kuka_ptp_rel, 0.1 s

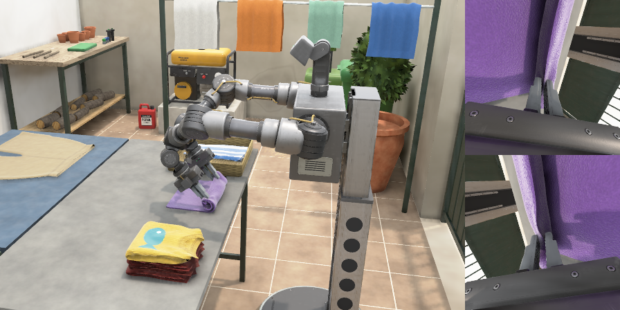R joints 97 1 -130 71 -68 58 63, 458 -97 49, -64 6 -77, 77 4 -64, 11. L joints 97 -1 -132 69 -66 60 64, 460 89 49, -64 -5 -76, -77 4 64, 7. Torso joints 687. Base. Camera 62 1799 923, 16 -92 -37, -98 -17 1

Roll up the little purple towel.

R: PTP_REL {A1 -0.61, A2 -2.21, A3 -4.05, A4 -3.59, A5 0.69, A6 4.55, A7 -2.60}
R: GRIP(7.2)
L: PTP_REL {A1 -0.88, A2 -2.75, A3 -4.77, A4 -4.25, A5 0.89, A6 5.40, A7 -2.19}
L: GRIP(6.1)
